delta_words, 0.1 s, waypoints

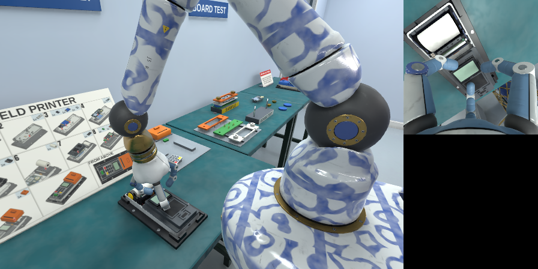R -100 413 456, 17 96 21, 98 -14 -16, 50, tips 0 -33 133, 24 14 131, -33 19 136. Base. Camera 469, 1 45 89, 100 -2 0

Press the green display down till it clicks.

R left 12 up 5 away 19 tipaway 0 close 2t500501499i503501501m505497497 B500500500
